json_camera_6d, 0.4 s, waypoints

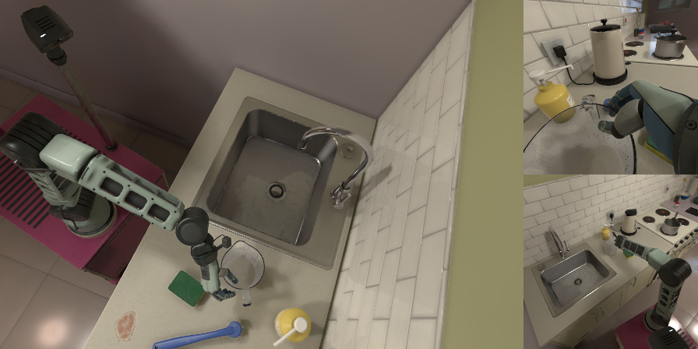R -81 311 891, 60 47 65, -27 88 -39, 18, tips 13 23 104, 18 54 105, 3 54 105, -12 52 101, -24 55 92. Camera 1997, 12 -41 -90
{"arm": {"position": [-0.081, 0.311, 0.891], "rotation": [0.755, -0.060, -0.653, -0.269, 0.880, -0.392], "gripper": 0.018, "thumb": [0.013, 0.023, 0.104], "index": [0.018, 0.054, 0.105], "middle": [0.003, 0.054, 0.105], "ring": [-0.012, 0.052, 0.101], "little": [-0.024, 0.055, 0.092]}}

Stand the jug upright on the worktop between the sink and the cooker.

{"arm": {"position": [-0.082, 0.292, 0.852], "rotation": [0.755, -0.060, -0.653, -0.269, 0.880, -0.392], "gripper": 0.049, "thumb": [0.013, 0.008, 0.104], "index": [0.018, 0.071, 0.105], "middle": [0.003, 0.071, 0.105], "ring": [-0.010, 0.068, 0.102], "little": [-0.023, 0.071, 0.092]}}
